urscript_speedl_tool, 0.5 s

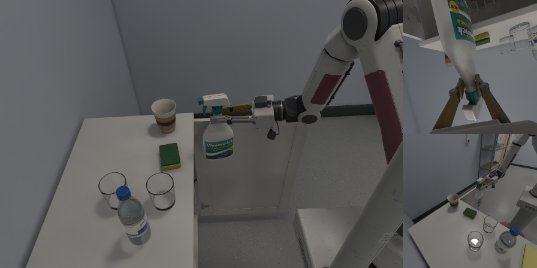R 15 632 738, -97 17 15, -15 1 -99, 29. Camera 1611, -4 69 72, 100 6 0

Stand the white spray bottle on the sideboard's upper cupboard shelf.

speedl(in_tool([0.242, 0.016, 0.031, -0.06, 0.01, -0.01]), a=5)
rq_move(255)
